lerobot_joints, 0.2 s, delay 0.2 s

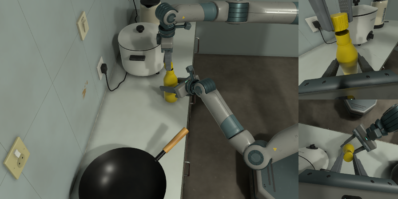R joints 91 1 -64 42 -109 108 -146, 780 -47 223, 0 0 -100, -7 100 0, 37. L joints 46 12 -45 92 -150 56 13, 789 -58 86, 68 -54 -50, -62 -78 0, 64. Torso joints 657. Camera 636 1018 1150, 16 -67 -73, -99 -15 -8
{"right_j1.pos": 91.0, "right_j2.pos": 1.3, "right_j3.pos": -64.1, "right_j4.pos": 41.5, "right_j5.pos": -109.3, "right_j6.pos": 107.5, "right_j7.pos": -146.4, "right_grip.pos": 29, "left_j1.pos": 46.2, "left_j2.pos": 12.4, "left_j3.pos": -44.9, "left_j4.pos": 91.9, "left_j5.pos": -149.6, "left_j6.pos": 56.3, "left_j7.pos": 12.7, "left_grip.pos": 50, "t1.pos": 656.8}

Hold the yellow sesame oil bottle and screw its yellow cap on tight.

{"right_j1.pos": 89.8, "right_j2.pos": 2.7, "right_j3.pos": -64.0, "right_j4.pos": 45.3, "right_j5.pos": -109.0, "right_j6.pos": 107.9, "right_j7.pos": -144.2, "right_grip.pos": 20, "left_j1.pos": 46.3, "left_j2.pos": 12.5, "left_j3.pos": -44.9, "left_j4.pos": 91.9, "left_j5.pos": -149.6, "left_j6.pos": 56.3, "left_j7.pos": 12.7, "left_grip.pos": 44, "t1.pos": 656.8}
